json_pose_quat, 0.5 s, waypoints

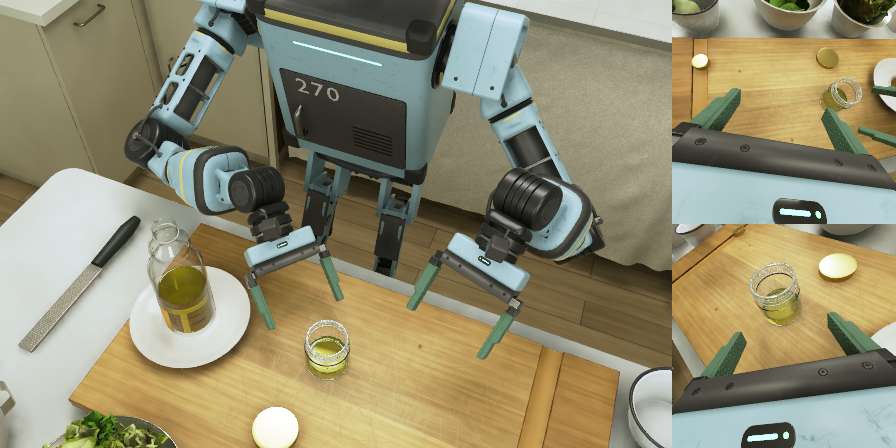R 516 113 1042, 53 65 -55, 77 -64 -1, 110. L 514 341 1134, 71 -22 -66, -31 -95 -1, 110. Camera 1013 374 1910, -60 -25 -76, -40 92 1
{"right": {"position": [0.516, 0.113, 1.042], "rotation": [0.205, -0.798, -0.373, -0.427], "gripper": 0.110}, "left": {"position": [0.514, 0.341, 1.134], "rotation": [0.059, 0.900, -0.145, 0.406], "gripper": 0.110}}

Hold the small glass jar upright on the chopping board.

{"right": {"position": [0.475, 0.091, 1.075], "rotation": [0.137, -0.863, -0.331, -0.356]}, "left": {"rotation": [0.059, 0.901, -0.148, 0.405]}}
